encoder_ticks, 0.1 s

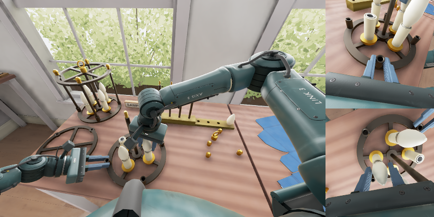R joints 97 23 -103 115 -93 71 -60, 367 -12 120, 6 12 -99, 45 88 14, 41. L joints 67 69 -106 108 -27 28 -103, 382 163 33, 16 -85 -50, -98 -18 0, 20. Torso joints 382. Base. Camera 112 -18 518, 74 -16 -66, -21 -98 0
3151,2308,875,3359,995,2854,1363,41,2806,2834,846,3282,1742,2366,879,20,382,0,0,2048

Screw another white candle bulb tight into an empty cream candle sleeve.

3140,2313,882,3334,1037,2849,1031,41,2803,2834,847,3281,1744,2363,876,16,383,0,0,2048
